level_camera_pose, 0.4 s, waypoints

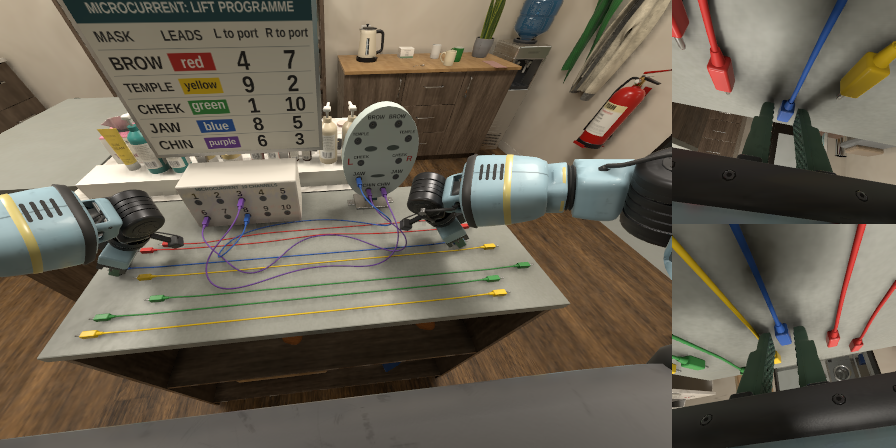R 320 468 386, 63 77 7, -10 0 99, 21. L -517 469 303, -64 76 -7, 11 0 -99, 21. Base. Camera 486, 0 73 68, 100 0 0
R580617347563577507490500599021 L371617326436576493511500401021 B500500500

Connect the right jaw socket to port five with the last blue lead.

R580617347563577507490500599000 L371617326436576493511500401000
